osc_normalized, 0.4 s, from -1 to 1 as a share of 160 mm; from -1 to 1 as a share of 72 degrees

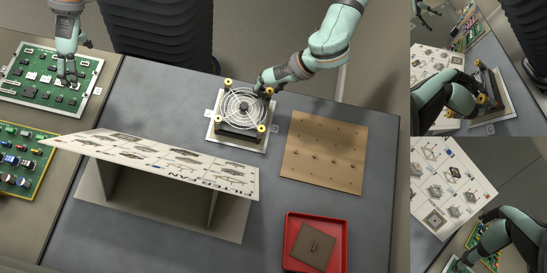R 462 16 245, 0 0 -100, 100 0 0, 81, tips 13 -10 103, 18 89 104, 3 90 105. L 335 416 95, 0 1 -100, -35 94 1, 19, tips 13 -23 104, 20 -54 105, 5 -55 105. Base. Camera 841 386 933, -38 -10 -92, -25 97 0

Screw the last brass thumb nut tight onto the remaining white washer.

[-0.001, -0.002, 0.000, 0.000, 0.000, 0.000, -1.00, 0.000, 0.000, 0.000, 0.000, 0.000, 0.000, 0.000, 0.000, 0.000, 0.000, -0.001, -0.004, -0.002, 0.004, 0.552, 0.48, 0.000, 0.000, 0.000, 0.001, -0.016, 0.001, 0.000, 0.000, 0.000, 0.000, 0.000, 0.000]
